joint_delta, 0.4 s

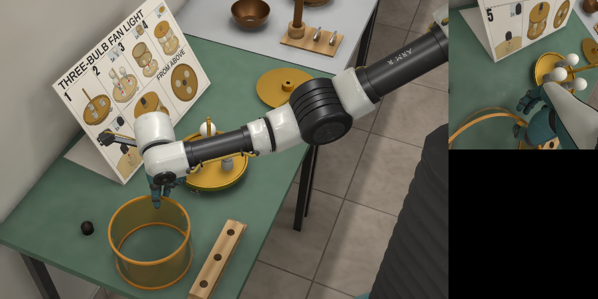R joints 47 14 35 -3 -88 114, 552 -409 100, 23 34 -91, -51 -76 -41, 24, tips 15 26 124, 24 64 125, 6 67 125, -10 40 66, -21 39 60. Torso joints 439. Base. Camera 731 347 1115, -27 -61 -75, -91 41 -1

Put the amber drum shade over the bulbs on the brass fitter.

R511497462496527502487t500506500i499491500m500494500r500500500l500500499 B500500500
